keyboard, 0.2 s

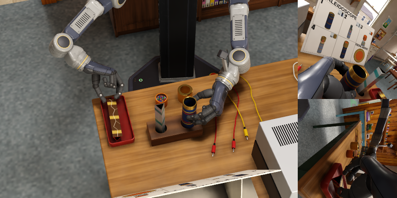R -177 1255 994, 22 71 -66, 95 -1 31, 28, tips 20 23 125, 25 70 126, 5 63 122, -10 42 57, -22 41 52. L 81 1214 893, -91 37 -20, -22 0 98, 35, tips 15 -21 124, 24 -70 125, 7 -72 125, -10 -43 56, -22 -42 51. Base. Camera 1311, -3 79 62, 100 4 0

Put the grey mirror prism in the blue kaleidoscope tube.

R> d2 r21 w2 i2 e5 l2 z16 thumb -3 -2 0 index -1 1 0 middle 1 5 1 ring 0 -1 2 little 0 -1 3 L> x15
